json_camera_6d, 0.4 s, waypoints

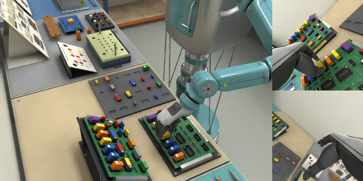R -66 -339 954, -1 74 67, -91 27 -32, 96, tips 15 -12 123, 21 106 124, 4 106 125. L 101 145 931, -2 75 66, 91 -26 33, 12, tips 15 -28 124, 15 -66 125, 7 -45 62. Base. Camera 780, 1 -74 -67
{"right": {"position": [-0.066, -0.339, 0.954], "rotation": [0.421, 0.611, -0.670, -0.907, 0.272, -0.321], "gripper": 0.096, "thumb": [0.015, -0.012, 0.123], "index": [0.021, 0.106, 0.124], "middle": [0.004, 0.106, 0.125]}, "left": {"position": [0.101, 0.145, 0.931], "rotation": [-0.420, -0.607, 0.675, 0.907, -0.261, 0.330], "gripper": 0.012, "thumb": [0.015, -0.028, 0.124], "index": [0.015, -0.066, 0.125], "middle": [0.007, -0.045, 0.062]}, "base": [0.000, 0.000, 0.000]}

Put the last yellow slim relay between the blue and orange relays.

{"right": {"position": [-0.066, -0.339, 0.954], "rotation": [0.421, 0.611, -0.670, -0.907, 0.272, -0.321], "gripper": 0.096, "thumb": [0.015, -0.012, 0.123], "index": [0.021, 0.106, 0.124], "middle": [0.004, 0.106, 0.125]}, "left": {"position": [0.100, 0.149, 0.935], "rotation": [-0.412, -0.617, 0.671, 0.910, -0.243, 0.335], "gripper": 0.000, "thumb": [0.016, -0.039, 0.121], "index": [0.017, -0.054, 0.121], "middle": [0.007, -0.045, 0.062]}, "base": [0.000, 0.000, 0.000]}
